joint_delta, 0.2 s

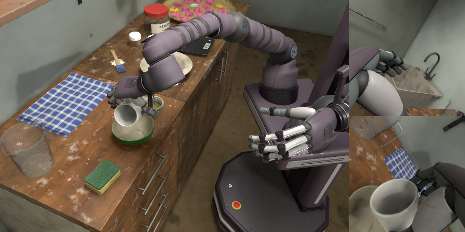R joints -34 63 10 36 108 -86 -125, 691 94 142, 1 -35 -94, 94 -33 14, 67, tips 15 2 140, 22 85 141, 4 83 141, -13 77 135, -27 81 121. L joints 16 -46 -9 133 53 12 -9, 399 389 324, 86 -41 -31, -49 -85 -20, 114, tips 15 24 137, 21 -109 141, 4 -109 141, -13 -110 136, -28 -111 118. Torso joints 440. Camera 643 817 772, -10 -73 -68, -99 13 0

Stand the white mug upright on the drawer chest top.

R508494506503505511499485t501533496i498477496m500490498r500499500l500500500
